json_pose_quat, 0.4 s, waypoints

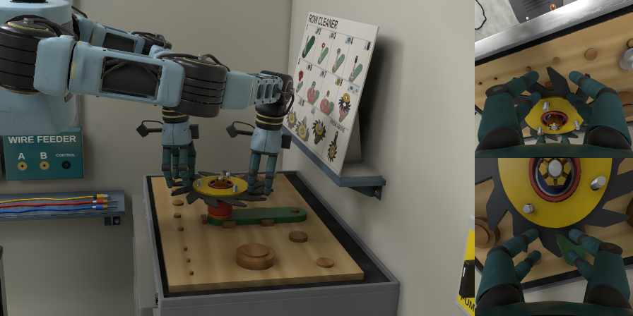R 524 8 115, -8 3 -100, 31 95 0, 42, tips 19 -29 131, 19 29 131, -19 28 131, -19 -29 131. L 350 64 116, 8 -3 -100, 31 95 0, 42, tips 19 29 131, 19 -29 131, -19 -29 131, -19 28 131. Base. Camera 217 -1198 563, 19 93 -30, 98 -19 4
{"right": {"position": [0.524, 0.008, 0.115], "rotation": [0.042, -0.156, -0.987, -0.006], "gripper": 0.042, "thumb": [0.019, -0.029, 0.131], "index": [0.019, 0.029, 0.131], "middle": [-0.019, 0.028, 0.131], "ring": [-0.019, -0.029, 0.131]}, "left": {"position": [0.350, 0.064, 0.116], "rotation": [0.042, 0.157, 0.987, -0.008], "gripper": 0.042, "thumb": [0.019, 0.029, 0.131], "index": [0.019, -0.029, 0.131], "middle": [-0.019, -0.029, 0.131], "ring": [-0.019, 0.028, 0.131]}, "base": [0.000, 0.000, 0.000]}

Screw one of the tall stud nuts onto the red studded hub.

{"right": {"position": [0.523, 0.005, 0.131], "rotation": [0.038, -0.152, -0.988, -0.006], "gripper": 0.041, "thumb": [0.019, -0.028, 0.131], "index": [0.019, 0.029, 0.130], "middle": [-0.019, 0.029, 0.131]}, "left": {"position": [0.352, 0.068, 0.132], "rotation": [0.046, 0.153, 0.987, -0.007], "ring": [-0.019, 0.029, 0.131]}}
